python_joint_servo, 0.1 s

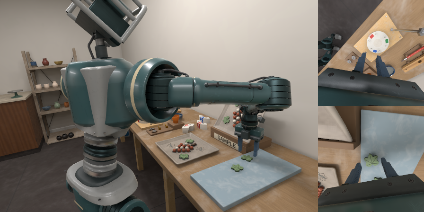R joints 82 51 -107 81 -91 66 -143, 502 -332 60, 0 1 -100, -10 -99 -1, 58. L joints 88 43 -83 40 85 -92 97, 591 460 222, 1 -1 -100, 99 17 1, 30. Torso joints 430. Base. Camera -326 -569 528, 70 66 -27, 66 -75 -8
right.servo_j([1.431, 0.888, -1.872, 1.411, -1.588, 1.149, -2.501])
right.gripper.move(0.058)
left.servo_j([1.537, 0.747, -1.454, 0.696, 1.489, -1.606, 1.689])
left.gripper.move(0.030)
torso.move(0.430)
base.move(0.000, 0.000, 0.000)

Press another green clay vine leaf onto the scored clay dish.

right.servo_j([1.429, 0.887, -1.873, 1.411, -1.590, 1.146, -2.500])
